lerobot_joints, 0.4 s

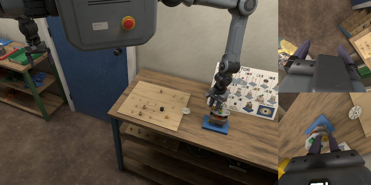R joints -4 83 -100 92 14 -10 154, -36 -551 154, 0 0 -100, 91 42 0, 30. L joints 77 80 -100 124 -71 -15 131, 318 388 384, 0 0 -100, 0 -100 0, 94. Torso joints 767. Base. Camera -754 51 995, 74 -16 -66, -22 -98 -1
{"right_j1.pos": -3.5, "right_j2.pos": 82.6, "right_j3.pos": -100.2, "right_j4.pos": 92.0, "right_j5.pos": 14.1, "right_j6.pos": -9.5, "right_j7.pos": 153.9, "right_grip.pos": 32, "left_j1.pos": 76.6, "left_j2.pos": 80.2, "left_j3.pos": -100.2, "left_j4.pos": 123.7, "left_j5.pos": -71.4, "left_j6.pos": -14.7, "left_j7.pos": 131.3, "left_grip.pos": 100, "t1.pos": 767.0, "forward.pos": 0.0, "left.pos": 0.0, "turn_left.pos": 0.0}

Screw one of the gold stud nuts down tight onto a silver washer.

{"right_j1.pos": -3.3, "right_j2.pos": 82.3, "right_j3.pos": -100.4, "right_j4.pos": 91.8, "right_j5.pos": 14.1, "right_j6.pos": -9.4, "right_j7.pos": 147.9, "right_grip.pos": 39, "left_j1.pos": 76.6, "left_j2.pos": 80.2, "left_j3.pos": -100.2, "left_j4.pos": 123.7, "left_j5.pos": -71.4, "left_j6.pos": -14.7, "left_j7.pos": 131.3, "left_grip.pos": 100, "t1.pos": 767.1, "forward.pos": 0.0, "left.pos": 0.0, "turn_left.pos": 0.0}
